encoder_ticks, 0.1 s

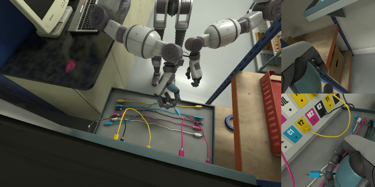R joints 55 25 -70 99 6 -77 153, 745 39 903, 55 56 -62, 47 -82 -32, 0, tips 25 46 135, 28 63 135, 9 56 78. L joints 28 44 -67 115 -4 -85 99, 455 173 703, 0 0 -100, -88 -48 0, 17, tips 24 -32 133, 26 -84 135, 9 -55 93. Torso joints 554. Base. Camera 1015 -30 1539, -45 -14 -88, -15 99 -7
2675,2330,1253,3170,2115,1169,3793,0,25,46,135,28,63,135,9,56,78,2370,2548,1281,3357,2004,1079,3170,17,24,-32,133,26,-84,135,9,-55,93,554,0,0,2048

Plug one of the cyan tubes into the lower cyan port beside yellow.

2651,2264,1331,3100,2095,1105,3807,0,29,74,116,34,39,116,9,56,78,2370,2548,1281,3356,2004,1081,3170,17,24,-32,133,25,-84,135,9,-54,92,555,0,0,2048
